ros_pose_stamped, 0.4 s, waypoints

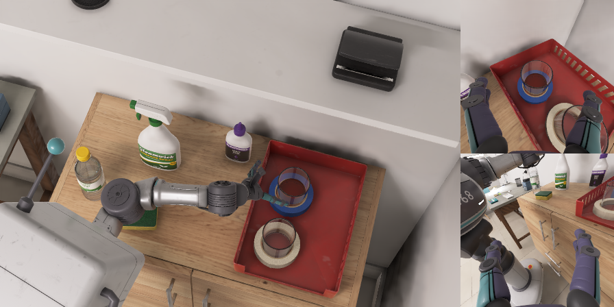R 302 -108 126, -20 93 -30, 98 17 -12, 83, tips 0 -50 96, 8 49 97, -8 49 97. L 549 217 167, 82 7 -57, 9 -100 0, 83, tips 0 60 90, 8 -59 91, -8 -59 91. Camera 73 -366 1791, 23 38 -89, 88 -48 2
right_pose: {position: {x: 0.3020, y: -0.1078, z: 0.1265}, orientation: {x: -0.547, y: -0.592, z: -0.341, w: 0.483}}
right_gripper: {position: 0.0832}
right_thumb: {thumb_x: 0.0000, thumb_y: -0.0498, thumb_z: 0.0961}
right_index: {index_x: 0.0076, index_y: 0.0490, index_z: 0.0969}
right_middle: {middle_x: -0.0076, middle_y: 0.0490, middle_z: 0.0969}
left_pose: {position: {x: 0.5486, y: 0.2174, z: 0.1669}, orientation: {x: -0.885, y: -0.038, z: -0.464, w: 0.020}}
left_gripper: {position: 0.0832}
left_thumb: {thumb_x: 0.0000, thumb_y: 0.0597, thumb_z: 0.0900}
left_index: {index_x: 0.0076, index_y: -0.0594, index_z: 0.0907}
left_middle: {middle_x: -0.0076, middle_y: -0.0591, middle_z: 0.0908}

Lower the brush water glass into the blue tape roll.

finished: true
